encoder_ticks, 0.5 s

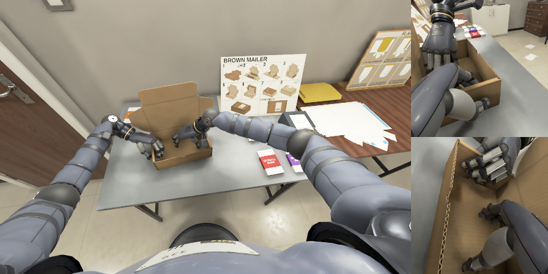R joints 56 20 -78 79 74 -49 -26, 521 32 16, 2 0 -100, 23 97 0, 89, tips 14 -4 125, 22 99 125, 3 102 124, -13 100 122, -27 98 106. L joints 37 28 -33 60 98 -100 -61, 455 176 38, -55 -24 -80, -11 97 -21, 5, tips 20 -40 123, 21 -60 123, 4 -61 122, -12 -62 121, -28 -64 109. Torso joints 727. Base. Head -6 54. Camera 114 -8 629, 59 -6 -80, -11 -99 0
2687,2279,1158,2950,2888,1495,1755,89,14,-4,125,22,99,125,3,102,124,-13,100,122,-27,98,106,2474,2366,1668,2736,3164,910,1356,5,20,-40,123,21,-60,123,4,-61,122,-12,-62,121,-28,-64,109,727,0,0,2048,1979,2662

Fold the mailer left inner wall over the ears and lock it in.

2685,2267,1154,2925,2898,1487,1743,87,15,-4,125,21,98,126,4,99,125,-13,100,121,-28,99,105,2491,2335,1658,2631,3173,885,1357,11,20,-36,122,20,-63,124,4,-64,122,-12,-65,121,-27,-67,109,725,0,0,2047,1981,2661
